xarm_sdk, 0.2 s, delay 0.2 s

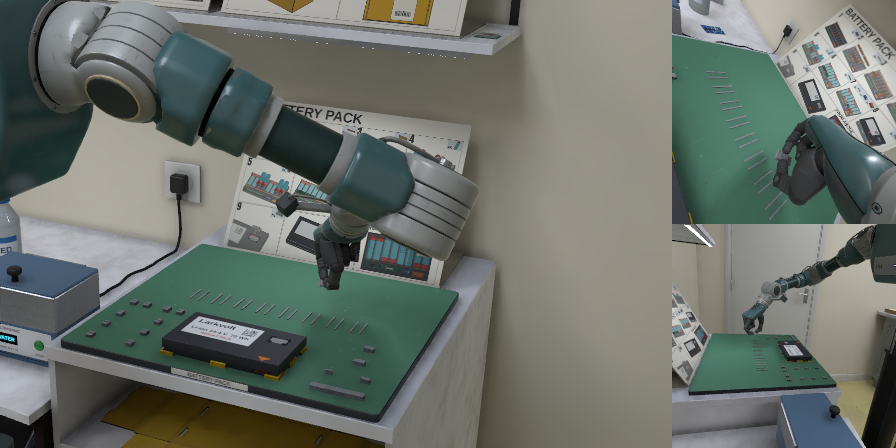R 509 -219 65, -1 0 -100, 82 57 0, 3, tips 18 34 106, 18 58 108, 6 45 63, -10 42 56, -22 41 51. Base. Camera -780 -726 677, 88 34 -34, 37 -93 4
arm.set_servo_cartesian([508.9, -218.5, 65.0, -179.8, -0.3, 124.9])
arm.set_gripper_position(27)
arm.move_thumb(17.6, 33.6, 106.4)
arm.move_index(18.2, 58.3, 108.3)
arm.move_middle(6.4, 45.2, 63.0)
arm.move_ring(-9.7, 42.2, 56.2)
arm.move_little(-21.8, 41.5, 51.3)
base.move(0.0, 0.0, 0.0)

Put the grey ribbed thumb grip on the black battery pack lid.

arm.set_servo_cartesian([406.6, -211.6, 65.4, -179.9, -0.4, 101.8])
arm.set_gripper_position(0)
arm.move_thumb(18.0, 40.2, 103.2)
arm.move_index(19.4, 52.2, 104.8)
arm.move_middle(6.4, 44.8, 63.3)
arm.move_ring(-9.8, 42.0, 56.3)
arm.move_little(-21.4, 41.5, 51.2)
base.move(-0.1, -0.1, 0.0)
